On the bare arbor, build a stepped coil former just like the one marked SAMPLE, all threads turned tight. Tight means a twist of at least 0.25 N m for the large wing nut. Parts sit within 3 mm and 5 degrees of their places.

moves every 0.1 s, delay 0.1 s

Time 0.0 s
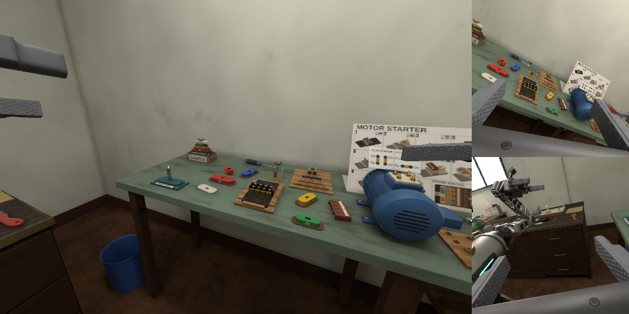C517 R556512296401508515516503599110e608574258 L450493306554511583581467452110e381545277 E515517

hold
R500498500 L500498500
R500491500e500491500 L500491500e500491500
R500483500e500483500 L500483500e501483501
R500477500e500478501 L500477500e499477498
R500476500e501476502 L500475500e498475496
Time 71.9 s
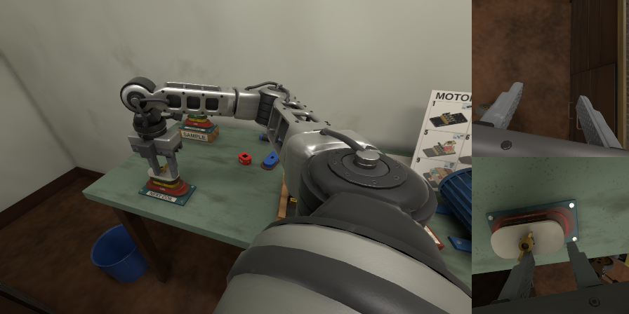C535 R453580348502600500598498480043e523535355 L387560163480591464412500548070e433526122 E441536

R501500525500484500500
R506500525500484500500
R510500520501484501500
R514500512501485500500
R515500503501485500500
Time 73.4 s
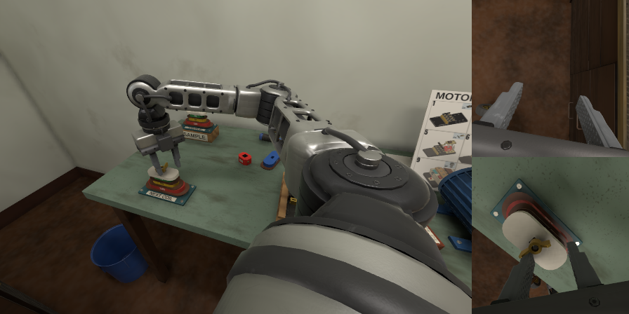C535 R453580354502600500574499567043e523534356 L387560162480591464412500548070e433527122 E441536

R490500521500484501500
R499500519500484500500
R505500516500485500500
R511500511501485500500
R516500503501484500500
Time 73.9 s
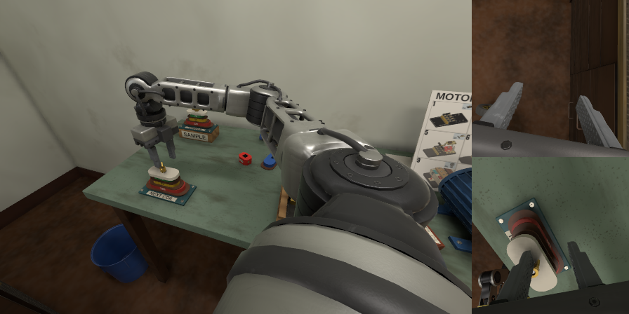C535 R450580364501600499547500588044e521534355 L387560163480591464412500548070e434527122 E441536

R517500495500484500500
R515500490500484500500
R509500487500484500500
R500500485500484499500
R491501486499484499500
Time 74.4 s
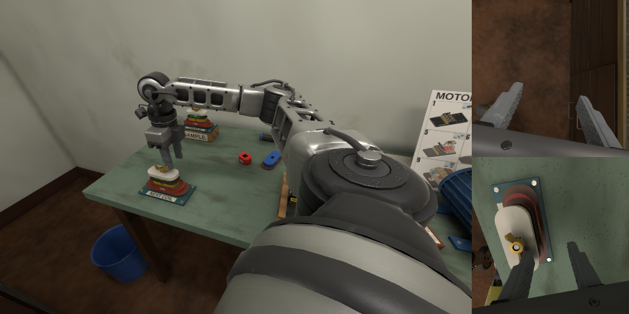C535 R456580361500600501521499598043e527534356 L387560162480591464412500548070e433527122 E441536

R483501488499483500500
R477500493500483500500
R474500497500484500500
R475500502499484501500
R482500509500484500500
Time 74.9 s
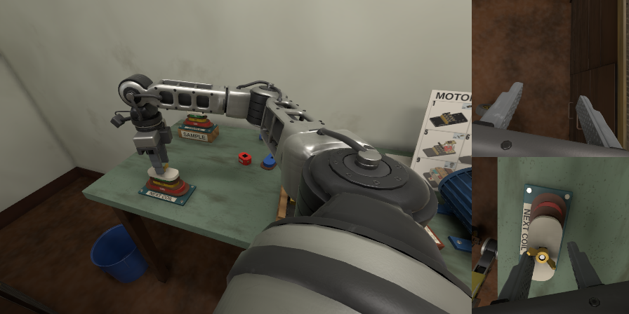C535 R445581356501600500486500599044e515534355 L387560163480591464412500548070e433527122 E441536

R491500514500485500500
R498500516500485501500
R505500515500484501500
R512500512501484500500
R516500507501484500500
